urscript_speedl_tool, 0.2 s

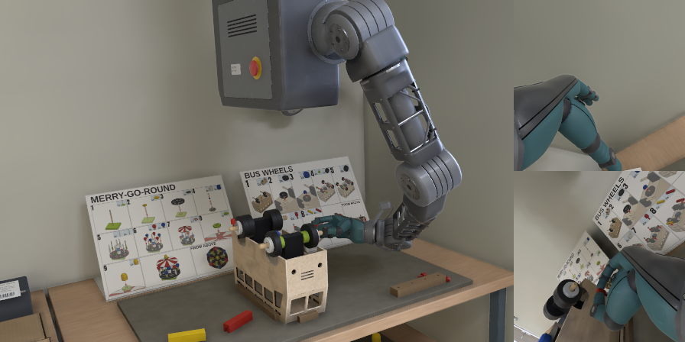R 127 430 1354, -94 0 -33, -33 0 94, 0, tips 18 35 106, 20 55 108, 6 44 63, -10 42 56. L 406 37 1625, 0 100 0, -89 0 -45, 96, tips 15 12 123, 21 -106 124, 4 -106 125, -13 -107 122. Base. Camera 589, -1 19 98, 100 6 0

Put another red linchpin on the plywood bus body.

speedl(in_tool([0.052, 0.001, 0.024, -0.10, 0.47, 0.13]), a=5) # right
rq_move(255) # right
set_thumb([0.000, 0.000, 0.000]) # right
set_index([0.000, 0.000, 0.000]) # right
set_middle([0.000, 0.000, 0.000]) # right
set_ring([0.000, 0.000, 0.000]) # right
speedl(in_tool([0.000, 0.000, 0.000, 0.00, 0.00, 0.00]), a=5) # left
rq_move(0) # left
set_thumb([0.000, 0.000, 0.000]) # left
set_index([0.000, 0.000, 0.000]) # left
set_middle([0.000, 0.000, 0.000]) # left
set_ring([0.000, 0.000, 0.000]) # left
set_base([0.000, 0.000, 0.00])
